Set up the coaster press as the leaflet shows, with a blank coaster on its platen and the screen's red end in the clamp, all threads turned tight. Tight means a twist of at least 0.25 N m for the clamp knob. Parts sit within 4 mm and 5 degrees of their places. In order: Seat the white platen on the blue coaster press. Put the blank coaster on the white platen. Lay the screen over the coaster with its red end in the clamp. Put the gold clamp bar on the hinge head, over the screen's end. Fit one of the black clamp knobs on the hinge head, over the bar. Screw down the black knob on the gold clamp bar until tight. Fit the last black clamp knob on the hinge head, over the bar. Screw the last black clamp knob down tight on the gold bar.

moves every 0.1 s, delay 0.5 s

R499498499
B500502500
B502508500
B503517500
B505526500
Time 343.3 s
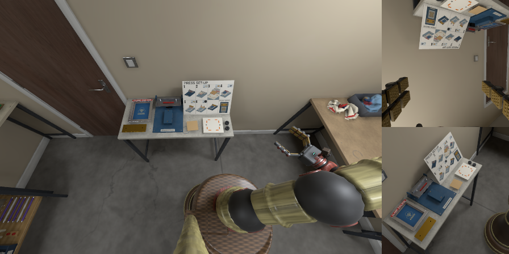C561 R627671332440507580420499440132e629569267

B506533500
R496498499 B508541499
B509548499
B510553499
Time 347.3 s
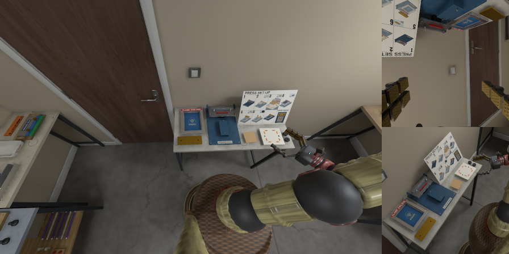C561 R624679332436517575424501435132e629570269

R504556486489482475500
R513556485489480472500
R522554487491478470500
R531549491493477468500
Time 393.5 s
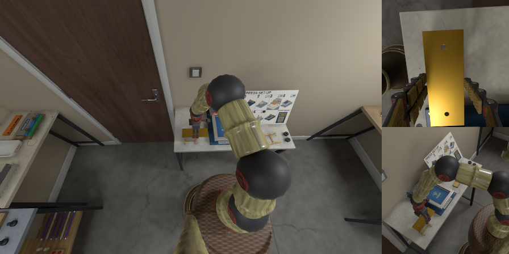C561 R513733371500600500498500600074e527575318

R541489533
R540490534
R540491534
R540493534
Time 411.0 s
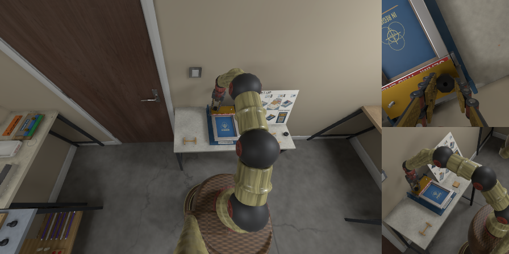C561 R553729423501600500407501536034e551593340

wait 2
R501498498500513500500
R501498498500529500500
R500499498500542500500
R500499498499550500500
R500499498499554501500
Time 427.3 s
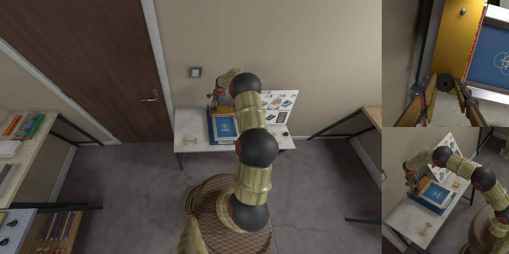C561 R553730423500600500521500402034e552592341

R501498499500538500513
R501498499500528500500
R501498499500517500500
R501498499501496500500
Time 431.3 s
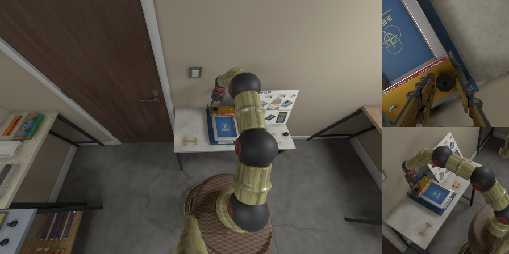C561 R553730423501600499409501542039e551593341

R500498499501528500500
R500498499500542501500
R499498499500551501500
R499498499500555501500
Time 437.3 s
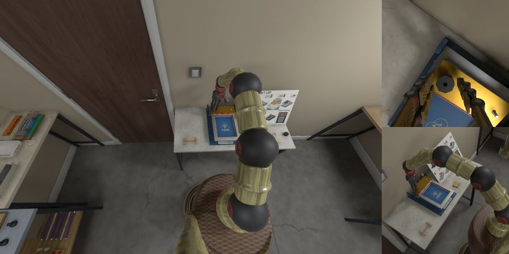C561 R553730423499600499571501571048e552593341

R501498499500482501460
R501499499501491500500
R501499499501497500500
R501498498500500500460
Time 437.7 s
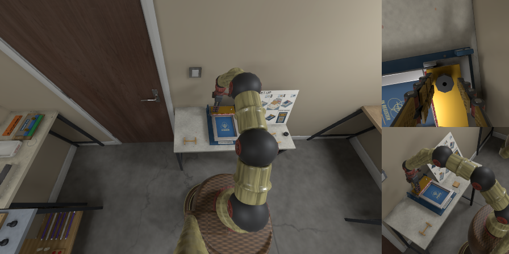C561 R553729423500600499502501600048e551593341

R501497499500500500463
hold
hold
R501497500500514500500
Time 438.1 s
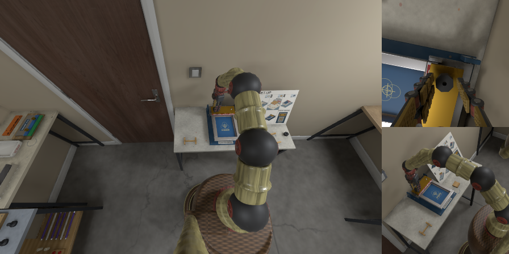C561 R553730423500600499472501596043e551593341

R501497500500529500500
R501497500500543500500
R500497500500554500500
R500497500500559501500
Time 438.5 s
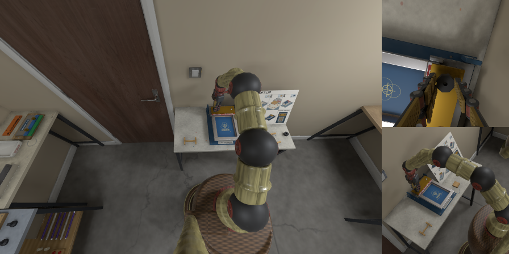C561 R553730422501600499471501596035e551593341

R500497500500559501500
R500497500500559501500
R500497500500559501500
R500497500500559501500
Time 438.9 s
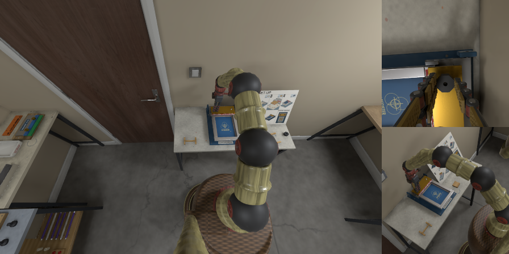C561 R553730423500600499509501600034e551593341

R500497500500559501500
R500497500500560501500
R500497500500560501500
R500497500500559501500
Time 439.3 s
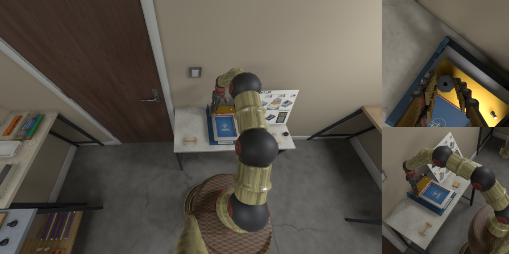C561 R553730423500600499582500557034e551593341

R500497500500558501500
R500497500500551501500
R500497500501543501500
R500497500501535501500
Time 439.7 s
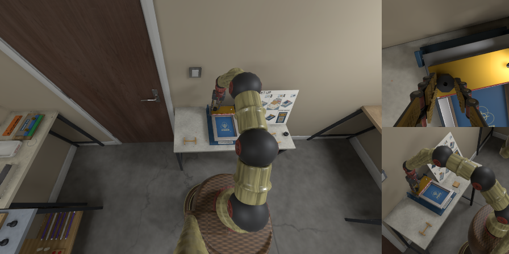C561 R553730423500600500596500473034e551592341

R500497500501529501500
R500497500501523500500
R500497500501517500500
R500497500501511500500
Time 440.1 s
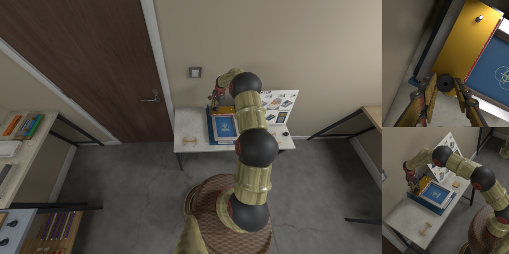C561 R553730422500600500545500411034e551592341

R500497500501506500500
R500497500501504501500
R500497500501504501500
R500497500501504500500
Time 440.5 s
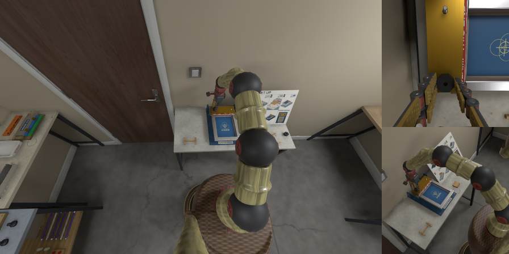C561 R553730422500600500504500400034e551592341

hold
R500497500500503500500
Re501510500
hold
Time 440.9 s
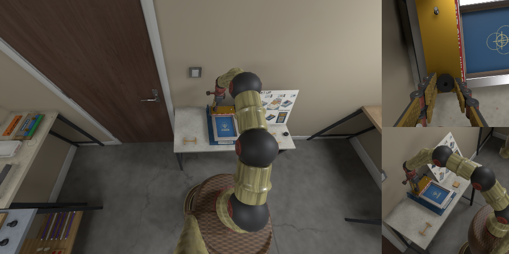C561 R553730422500600500495500400034e551592341

hold
R501498499500500500500
hold
hold
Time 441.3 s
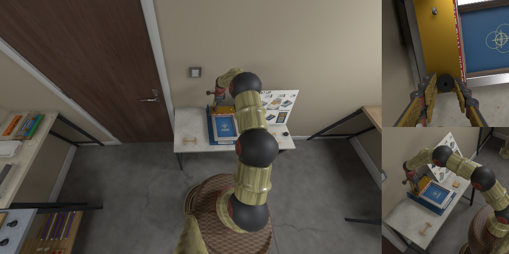C561 R553730422500600500493500400034e551592341

hold
hold
hold
hold
hold
R501498499500500500515
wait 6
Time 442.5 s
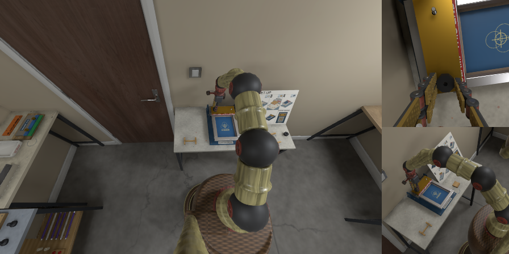C561 R553730422500600500492500400034e552593341

hold
R501497498
R500489499501501501500
R502480498
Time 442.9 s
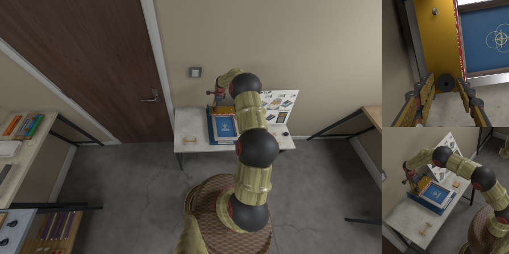C561 R553730423500600500492500400049e552593340

R515477492500496500500
R529480484500490500500
R544487477500487500500
R554493474500485500500
R558499472499484500500
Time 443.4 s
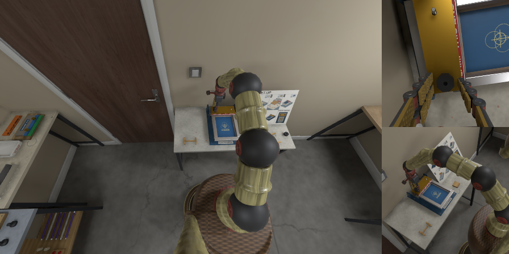C561 R553729422500600501492501400049e552591340

R558502473499483499500
R558502474500484499500
R558503474500485499500
R558504476500485499500
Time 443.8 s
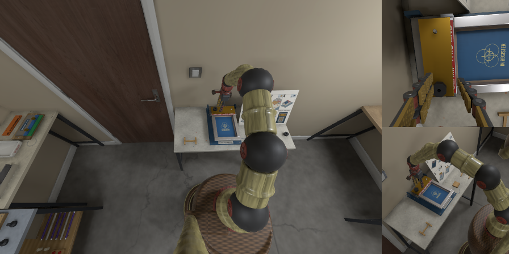C561 R564721417500600501504501400049e558583335

R558505476500484499500
R559506477500484499500
R559506478500485499503
R559506479499485499500
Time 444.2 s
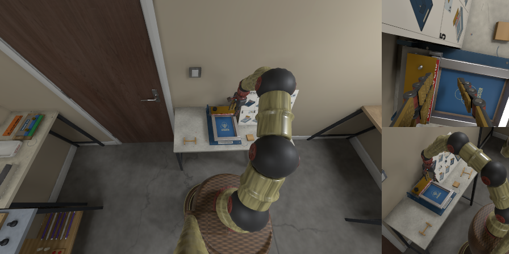C561 R588722405499600501528501404049e570580330

R559506480499484499500
R558506481500484499500
R558507482501484499500
R559508483500484498500
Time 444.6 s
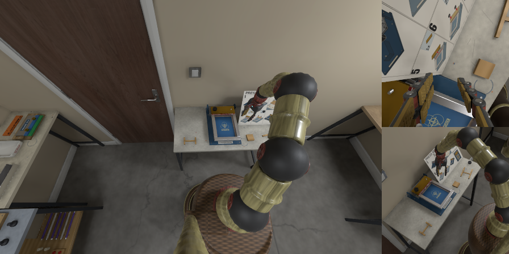C561 R614725396499600501550501413049e585581326

R559508483500484498500
R559509485500484499500
R559510486500483499500
R559512487500483499500
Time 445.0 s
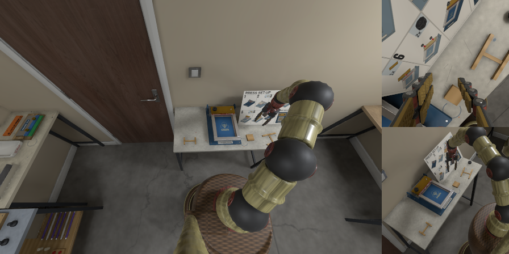C561 R640728387499600500569501427053e599586322

R557514489500483498500
R550515491501483498500
R540516493501485499500
R526515496500490499500
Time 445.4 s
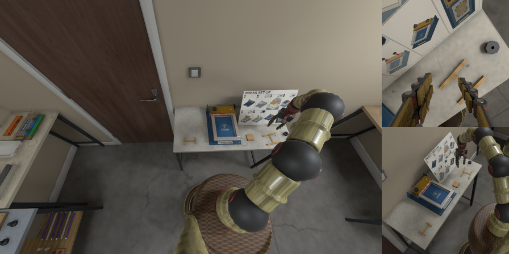C561 R666733380499600500584501446052e613596319

R513513498500494498500
R503506499
R499500499501499499500
hold
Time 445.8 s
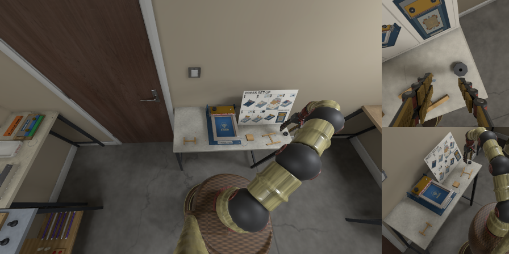C561 R690740376499600500595501470052e625612316

hold
hold
hold
R497498500
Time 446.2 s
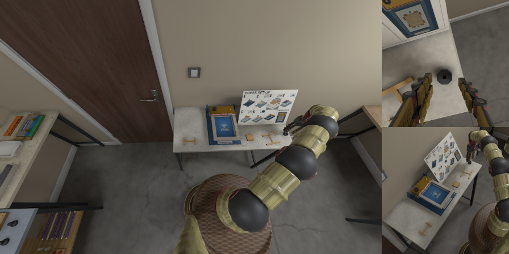C561 R698746375499600500598501480052e629622315

R496497500
hold
hold
hold
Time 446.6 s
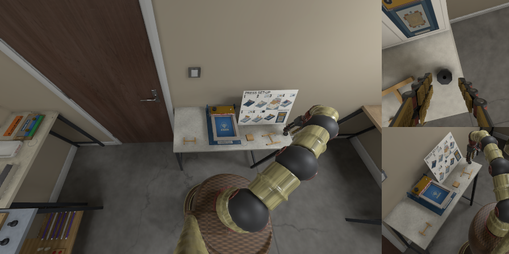C561 R698746375500600500598500481052e629622315

R500503498
R500509498
R499513498499500500500
R500513499
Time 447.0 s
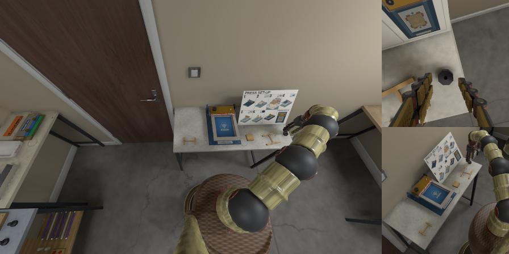C561 R697746375500600500598500480052e629621315

R499511499
R499508499
R499502499
hold
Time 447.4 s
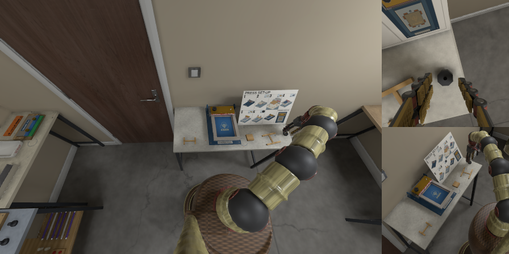C561 R698748375499600500598501480052e630624315

R498498499500501499460
R498498499500501499460
R498498499501500500460
hold
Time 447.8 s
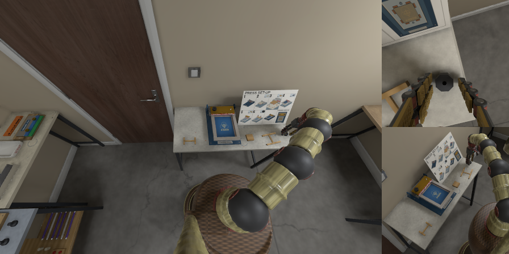C561 R698754375499600499598500480052e630629316

hold
R499497499500500500460
R499497499500500500460
R499497499500500500464
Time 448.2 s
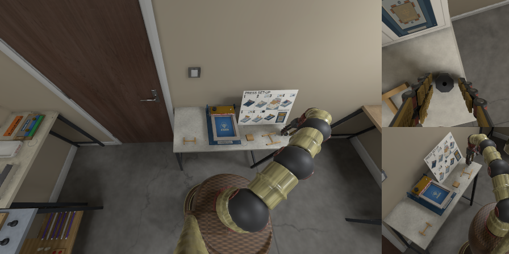C561 R698754375500600499598500480052e630629316

hold
hold
R498498498
hold
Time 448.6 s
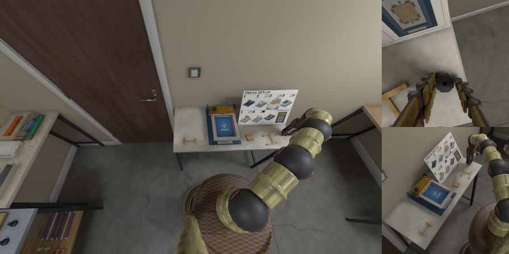C561 R698754375500600500598500480036e630629316

hold
hold
hold
hold
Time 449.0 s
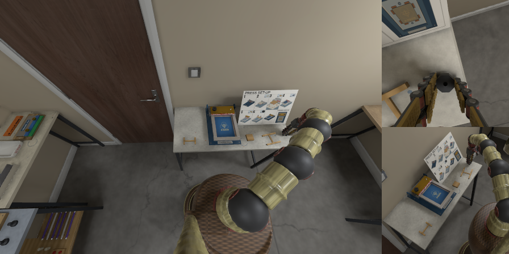C561 R698754375500600500598500480034e630629316

R499497498
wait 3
R498488499
R496477498500499499500
R489464494500493499500
R479460488499486500500
R468460486500480501500
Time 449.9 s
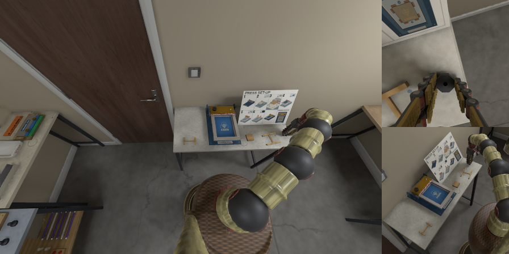C561 R698754375500600500598500480034e630629316

R458465486500475501500
R451471489499472501500
R448475494499472501500
R447480498499472501500
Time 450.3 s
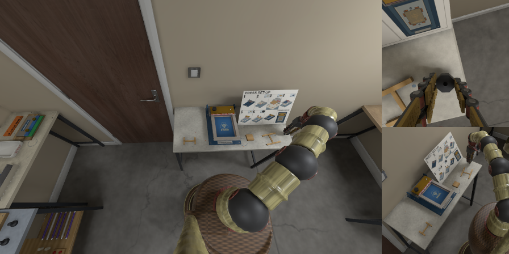C561 R696747374501600500599499484034e628619315

R446481503499471501500
R445483508499472500500
R446484512500473500500
R446486516500473501500
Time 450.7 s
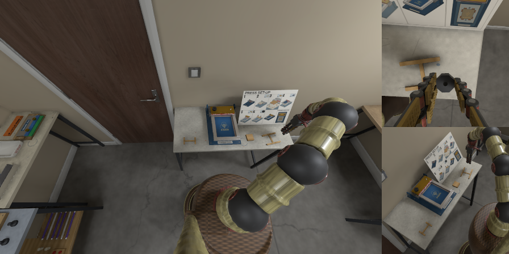C561 R680731369501600501598499519034e619595312

R448486519500473501500
R449488522500474501500
R450490525500475501500
R452491528500476501500
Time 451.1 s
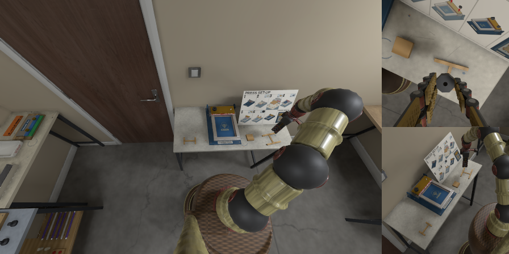C561 R658724371501600500582499558034e607581312

R453492530500476501500
R455493533500477501500
R456494535501478500500
R457495536501478500500
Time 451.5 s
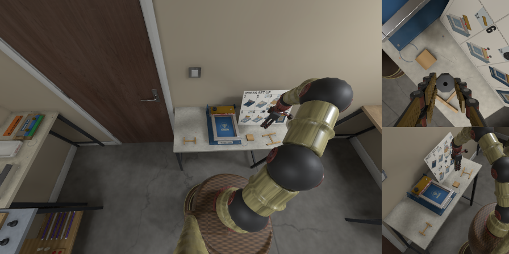C561 R636718379501600500552499585034e595575315

R459498537501478500500
R461501539500478501500
R463504540501478501500
R467511537501480501500
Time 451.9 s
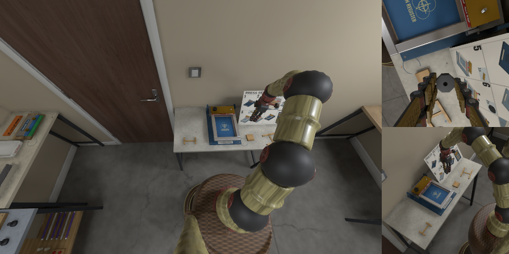C561 R616716392500600499519501598034e584575322

R474516531501482500500
R484517519501488500500
R493515508501494500500
R499508501
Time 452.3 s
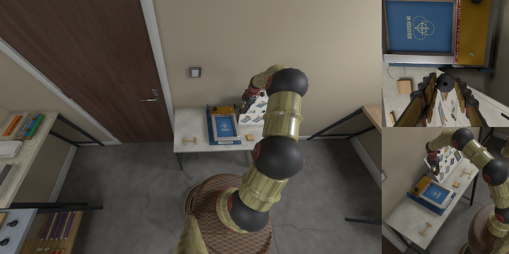C561 R599715409500600499485501599034e575580330

hold
hold
hold
hold
